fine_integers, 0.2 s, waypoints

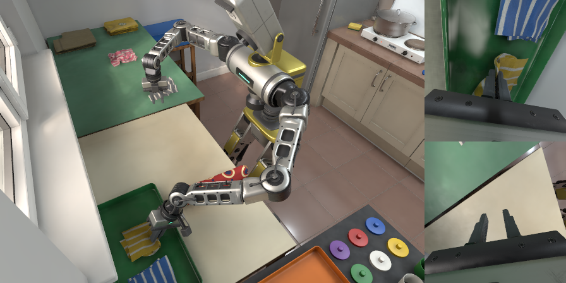R 372 -328 113, 0 0 -100, -95 33 0, 31. L 620 277 28, 53 2 -85, 85 1 53, 4. Base. Camera 645 728 919, -33 -61 -72, -88 47 0
37234,-32751,11314,-18221,25555,-18,3107,61957,27708,2837,18900,19254,5642,367,0,0,0

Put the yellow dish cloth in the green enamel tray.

37237,-32751,11309,-18222,25555,-14,3107,63443,28400,2758,18888,19244,5673,604,15,9,2
